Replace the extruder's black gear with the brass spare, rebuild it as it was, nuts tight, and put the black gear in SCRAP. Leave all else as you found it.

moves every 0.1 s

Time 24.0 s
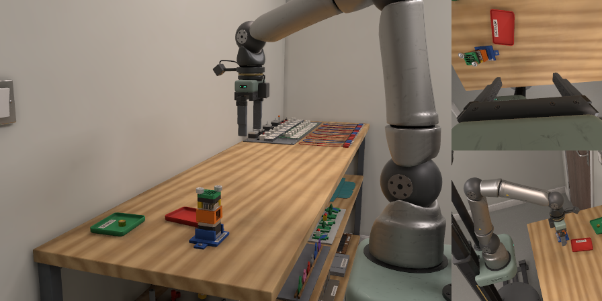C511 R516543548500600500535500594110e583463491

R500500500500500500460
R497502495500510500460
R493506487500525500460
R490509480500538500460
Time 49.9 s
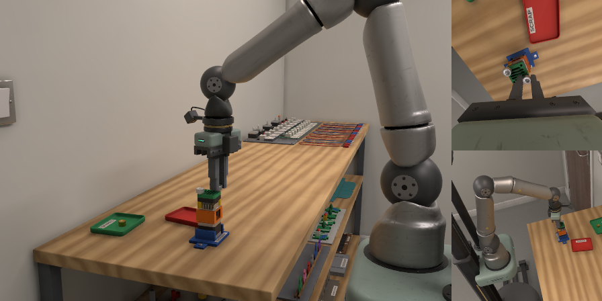C511 R496569508500600500552500585016e573465492

R499500500500446500500
R499500500500445500500
R499500500500445500500
R499500500500445500500e501500506
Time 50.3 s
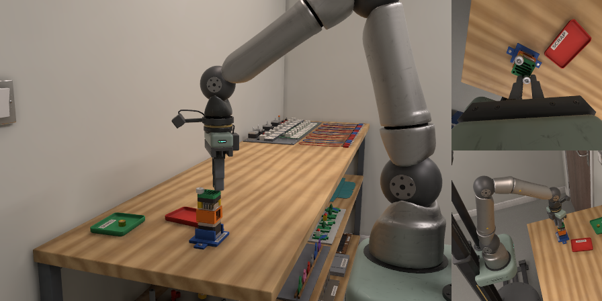C511 R496569508500600500472500596016e573465493

R499500500500446500500
R499500500500446500500
R499500499500445500500
R499500499500445500500
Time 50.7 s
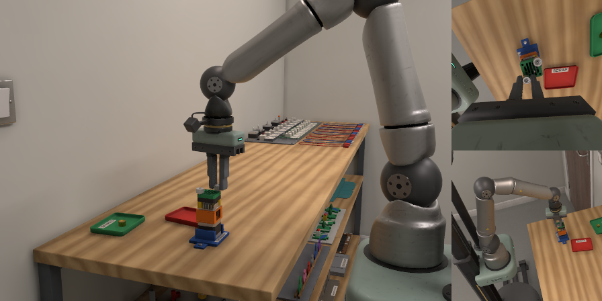C511 R496569508500600500410500543016e573465495

R499500499500445500500
R500500499500445500500
R500500499500446500500
R500500499500446499500
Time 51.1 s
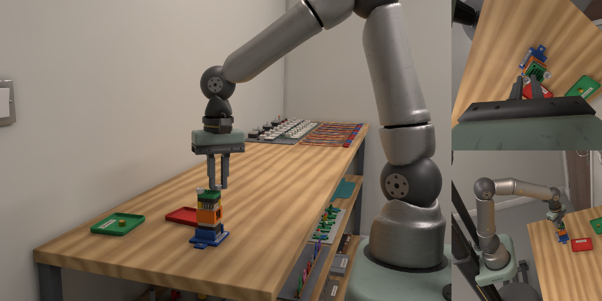C511 R496569508500600500407500462016e574465497

R500500499500445499500
R500500499500445500500
R500500499500458500512e502501507
R500500500500480500500
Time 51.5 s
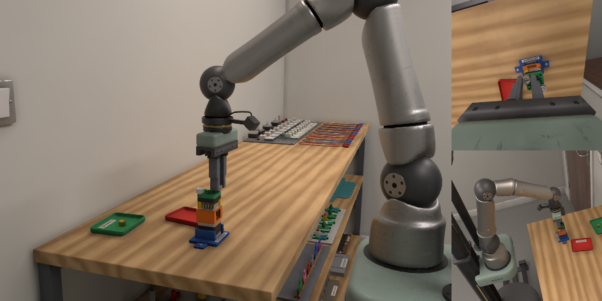C511 R496569508500600500459500409018e574466499

hold
hold
R500500500500513500500
R500500500500535500500
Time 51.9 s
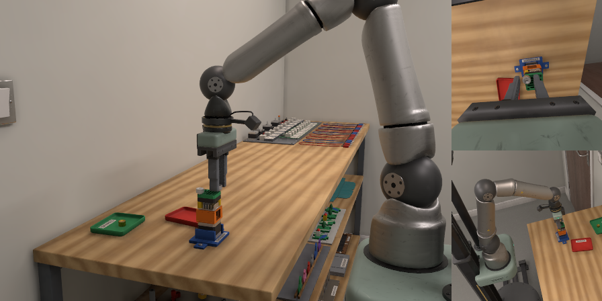C511 R496569508500600500456500410028e574466499

R500500500500550500500
R500500500500554500500
R500500500500554500500
R500500500500554500500
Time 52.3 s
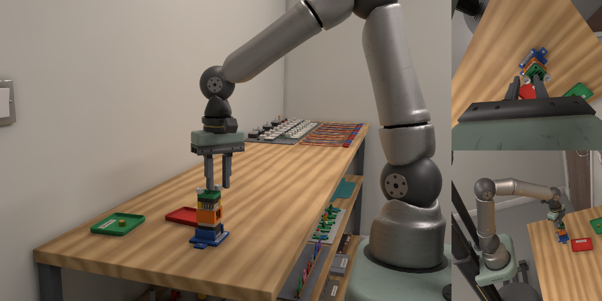C511 R496569508500600500405500468028e574466497

R500500500500555500500
R500500499500555500500
R500500500500555500500
R500500500500554500500
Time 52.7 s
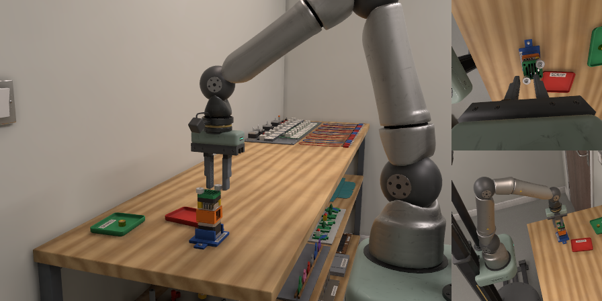C511 R496569508500600500413500550028e573465495

R500500500500554500500
R500500500500555500500
R500500500500555500500
R500500500500554500500
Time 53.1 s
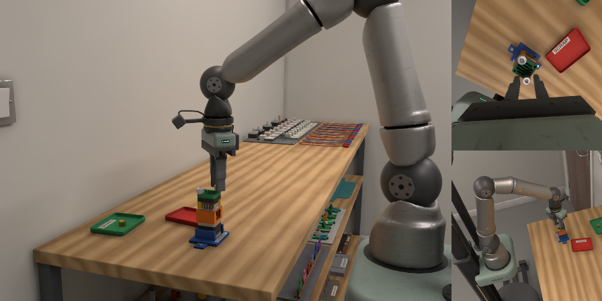C511 R496569508500600500479500598028e573465494

R500500500500554500500
R500500500500554500500
R500500500500542500500
R500500500500520500500
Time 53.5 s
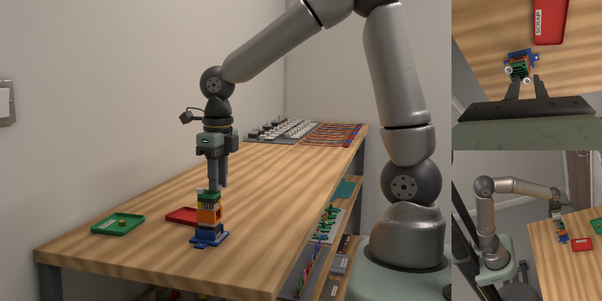C511 R496569508500600500552500586028e573465492

R500500500500505500500
hold
hold
R500500500500500500472
hold
